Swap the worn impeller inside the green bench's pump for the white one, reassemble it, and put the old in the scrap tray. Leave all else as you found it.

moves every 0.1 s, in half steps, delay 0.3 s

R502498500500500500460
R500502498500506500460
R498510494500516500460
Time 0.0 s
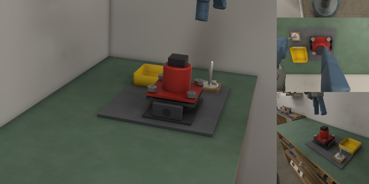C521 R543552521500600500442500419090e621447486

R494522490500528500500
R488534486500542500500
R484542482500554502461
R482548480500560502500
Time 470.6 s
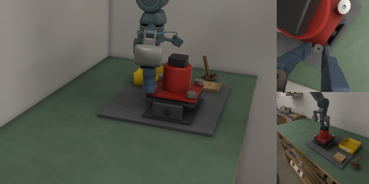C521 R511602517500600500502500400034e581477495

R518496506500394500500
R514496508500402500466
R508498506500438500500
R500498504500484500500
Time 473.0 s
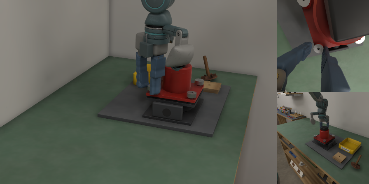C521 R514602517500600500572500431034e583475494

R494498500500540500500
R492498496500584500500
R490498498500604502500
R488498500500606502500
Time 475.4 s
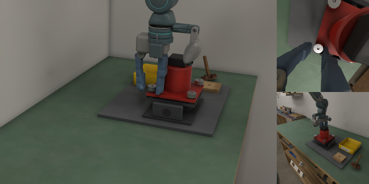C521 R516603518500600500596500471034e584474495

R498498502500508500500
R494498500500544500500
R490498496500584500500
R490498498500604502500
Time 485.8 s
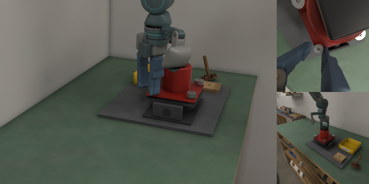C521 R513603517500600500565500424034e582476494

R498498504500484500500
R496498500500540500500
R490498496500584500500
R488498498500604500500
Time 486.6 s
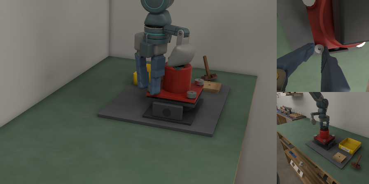C521 R513603517501600500563500423025e582476495

R492498508502600502510
R496498504502564502509
R500498498500518502500
R506498494500460500500
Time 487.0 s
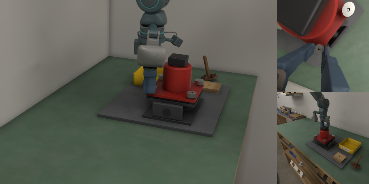C521 R510603518500600500490500400025e581478495

R512496492500416500500
R516496492500398502500
R518496494500394502500
R518498500500394500500
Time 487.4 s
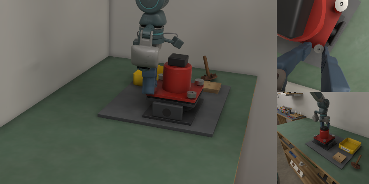C521 R510603518500600500492500400034e581478495

R518498504500394500500
R518498506500394500500
R516496506500402500466
R508496506500438500500
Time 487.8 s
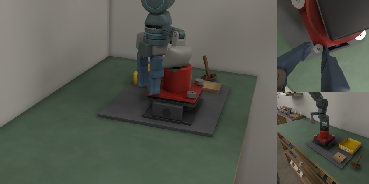C521 R513603517500600500565500424034e582476494

R498498504500484500500
R494498500502540500500
R492498496502584500500
R490498496500604500500
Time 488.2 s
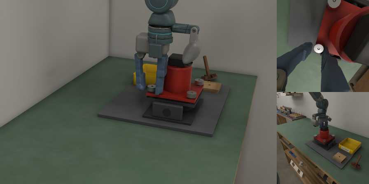C521 R515603518500600500596500471026e584475495

R488498498500606502500
R488498502500606502500
R490498504500606502500
R490498506500606502500
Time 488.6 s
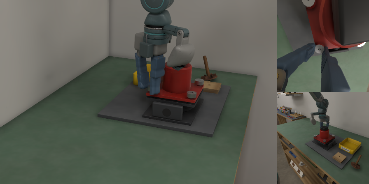C521 R513603518501600500562500422024e582476495

R492498508500598502510
R496498502500562502500
R500498496500516502500
R506498492502460502500
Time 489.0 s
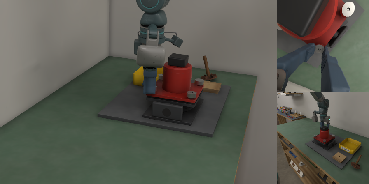C521 R510603518501600500489500401024e581478495

R512496492502416500500
R516496494500396500500
R518498496500394500500
R518498500500394500500
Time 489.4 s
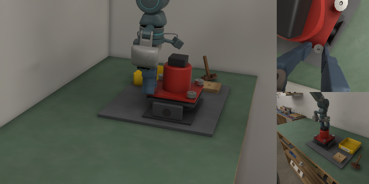C521 R510603518500600500492500400034e581478495

R518496502500394500500
R518496506500394500500
R516498508500400500500
R510498506500438500500
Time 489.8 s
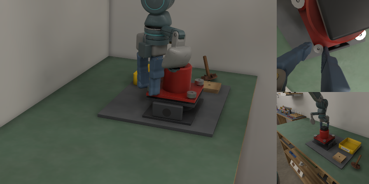C521 R513603517500600500565500424034e582476494

R506496502500478500500
hold
hold
R500498502500500500466
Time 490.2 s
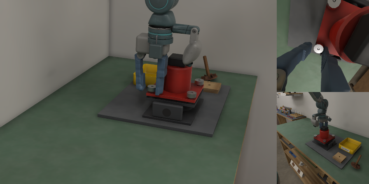C521 R516603518500600500596500471034e584475495

R496498502500508500500
R492498500500544500500
R492498496500584500500
R490498496500602500500
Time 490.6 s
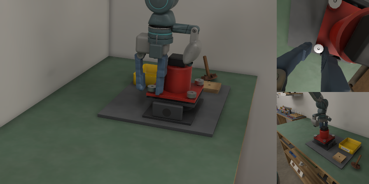C521 R515603518500600500596500471028e584475495

R488498498500606502500
R488498502500606502500
R490498504500606502500
R490498506502606502500
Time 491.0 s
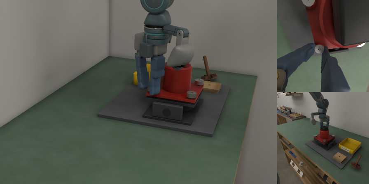C521 R513603518501600500563499422024e582476495

R492498508502598500510
R496498502502562500500
R500498496502516502500
R506498492500466502500
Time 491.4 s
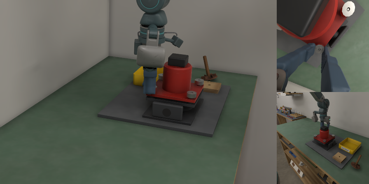C521 R510603518500600500489500401024e581478495

R514496492500430500500
R518496496500414500500
R518496498500412500500
R518498502500412500500
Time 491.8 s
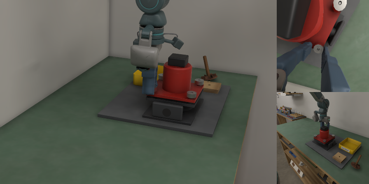C521 R510603518500600500489500401034e581478495

R518498504500412500500
R516496508500412500500
R514496510500418500466
R508498508500448500500
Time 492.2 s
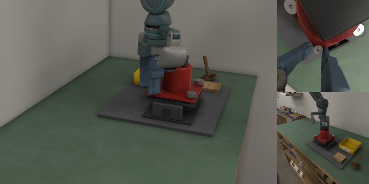C521 R514603517500600500551500414034e582476495

R502498506500488500500
R496498500500540500500
R494498496500582500500
R492498496502604502500
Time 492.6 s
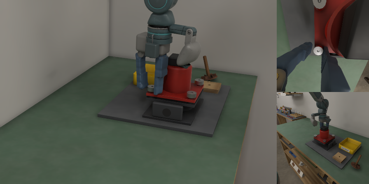C521 R515603519500600500585500447027e583475496

R492498498502606502500
R492498500500606502500
R492498502500598502510
R496498500502562502509
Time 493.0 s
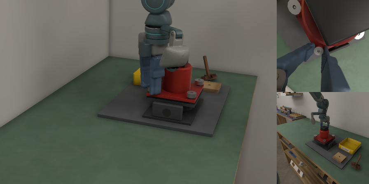C521 R514603518501600500540500409025e582476495

R500498496502516502500
R508496496500460500500
R514496498500416500500
R516498500500398500500
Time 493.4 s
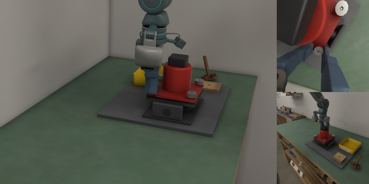C521 R512603518500600500485500401036e582477495

R516498502500394500500
R514496506500394500500
R512496510500402500466
R506498508500438500500
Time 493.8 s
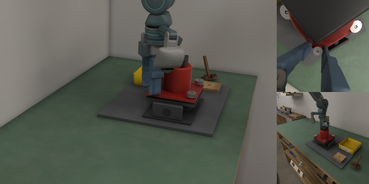C521 R514603518500600500543500410034e582476495

R500498506500484500500
R496498500500540500500
R496496496500584500500
R494496496500604502500
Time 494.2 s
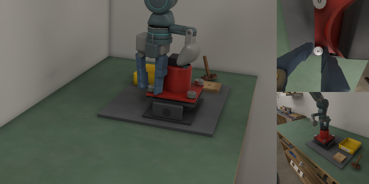C521 R515603519500600500585500447025e583475495

R492496496500606502500
R492496500500606502500
R492496500500598500510
R496496498500562500500
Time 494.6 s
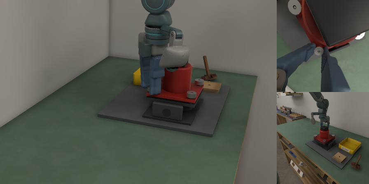C521 R514603518501600500541500409024e583476495

R500496496502516502500
R508498496500460502500
R514498496500416500500
R516498502500398500500
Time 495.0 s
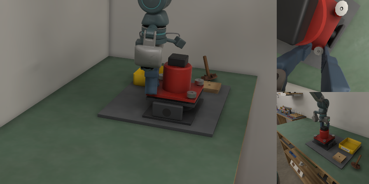C521 R512603518501600500485500401034e581477495

R516498504500394500500
R514496506500394500500
R512496508500402500466
R506498508500438500500
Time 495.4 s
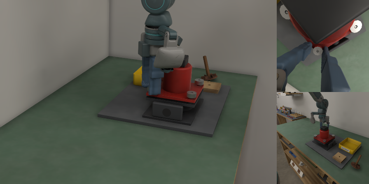C521 R514603518500600500543500410034e582476495

R500498506500484500500
R496498500500540500500
R494498496500584500500
R492496496500604502500
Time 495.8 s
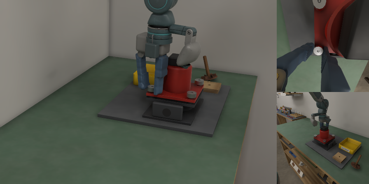C521 R515603519500600500585500447026e583475496

R492496498500606502500
R490496500500606502500
R492498500502598500500
R494496500502562500500
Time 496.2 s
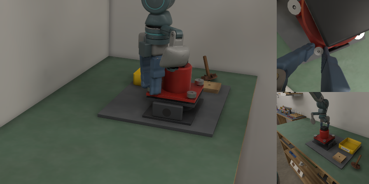C521 R514603518500600500541500409025e582476495

R498496500500524502500
hold
hold
R500496498500502502510
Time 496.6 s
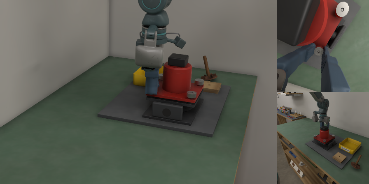C521 R512603518501600500486500401024e581477495

R502496494500496502500
R506496494500460502500
R512498496500418500500
R516498502500398500500
R518498504500396500500
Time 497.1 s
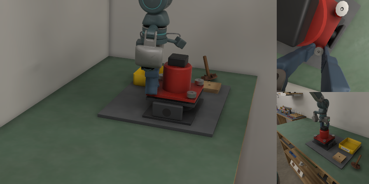C521 R512603518500600500487500401028e582477495

R516496506500396500500
R512496508500402500466
R506498508500438500500
R500498506500484500500
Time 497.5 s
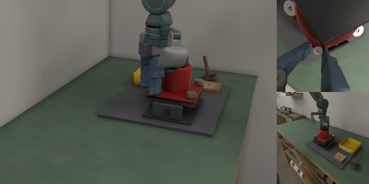C521 R514603518500600500552500414034e583476495

R496498500500540500500
R494498496500582500500
R490496496500604502500
R490496496502608502500
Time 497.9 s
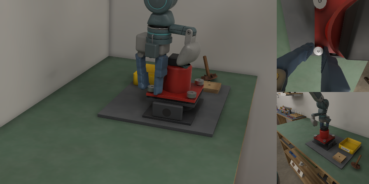C521 R515603519500600500584500446026e583475496

R490496498502608502500
R490496502500602500512
R496496504500566500500
hold
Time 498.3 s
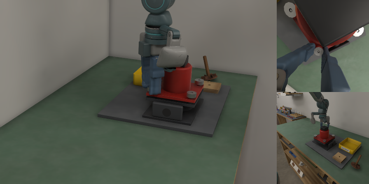C521 R514603518500600500533500406025e582476495

R502498502
R502498502500500502500
R502496498
R502496494
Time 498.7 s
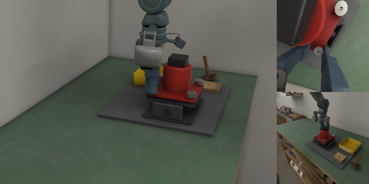C521 R512603518501600500485500401037e582477495

hold
hold
hold
R502480498
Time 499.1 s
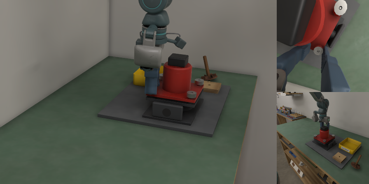C521 R512603518500600500484500401037e582477495

R502462498
R504440500
R504424502
R504408500
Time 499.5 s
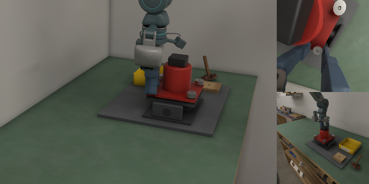C521 R512602517500600500485500401037e582476494

R504402502
R510408512
R518422526500504498490
R529452548500508500500
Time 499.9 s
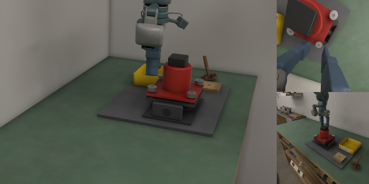C521 R512587517500600500485500401037e588469493

R539484567500510500500
R549508581500510500500
R551518587500512500500
R555524591500512500500
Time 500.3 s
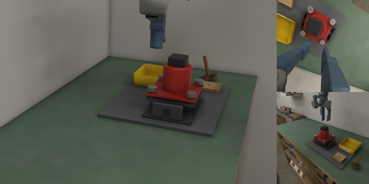C521 R515571523500600500482500402033e595463493

R555524591500512500500
R557524591502512500500
R555524591502514498500
R555524591502514498500
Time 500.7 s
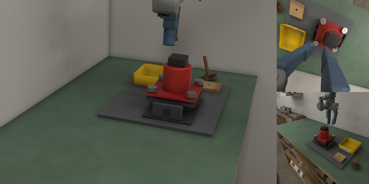C521 R525575541500600499474499403027e599463502

R553524591502512500500
R555524591502512500500
R555524591502514500500
R555524591500512500500
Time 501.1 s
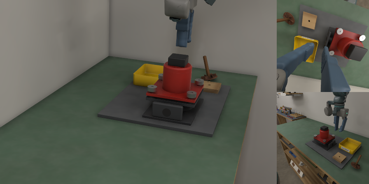C521 R537580560500600500464500407027e602466512

R553524589500512500500
R553522589502512500500
R551522585502512500500
R543518571502510500500
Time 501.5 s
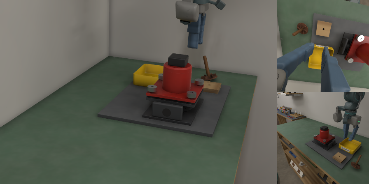C521 R548586580500600499456499410027e605470523

R531516552502508500500
R520518530
R510522512502504498500
R504514502
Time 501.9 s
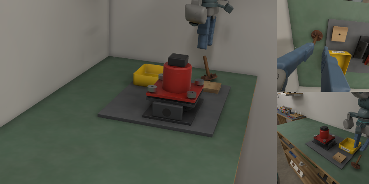C521 R559592598500600499449499414027e609477534

R500504498502500500500
hold
hold
hold
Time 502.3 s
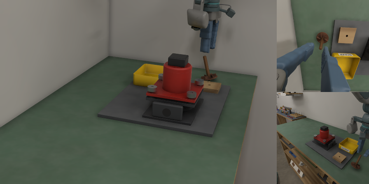C521 R561596603501600500446500416027e609480537

hold
R500496494
R498498494
hold
R500498496
hold
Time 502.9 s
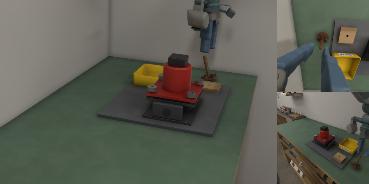C521 R561596603500600500446500416027e609480537

hold
R502510496500498500500
R504526496500496500500
R504542496
R502546498
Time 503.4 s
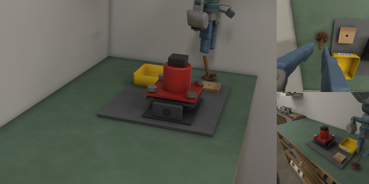C521 R561596602500600500446500416027e609480537

R500542498
R500528498
R502514500
R504502502
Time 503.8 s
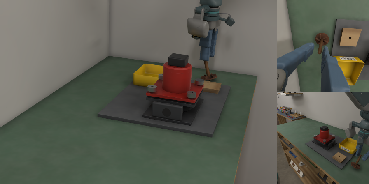C521 R562604602500600500448500415027e607484539

hold
hold
R500496498500500500473
hold
